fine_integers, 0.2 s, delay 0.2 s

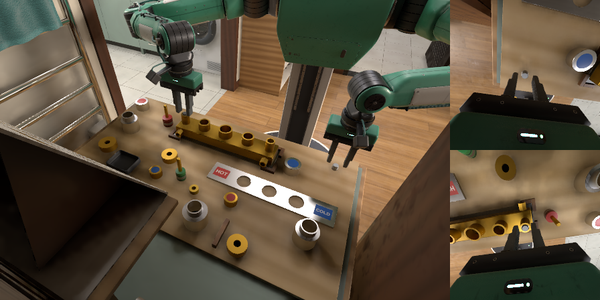R 488 -365 96, 2 0 -100, -17 -99 0, 26. L 521 86 49, 0 0 -100, -17 -98 0, 31. Camera 1075 -76 560, -69 -19 -70, -27 96 1
48816,-36506,9637,31273,-2701,273,2592,52091,8573,4915,-31289,2727,-69,3131

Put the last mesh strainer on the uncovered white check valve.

54791,-36848,10379,31179,4134,242,4792,52054,8577,3529,-31236,2719,-139,831
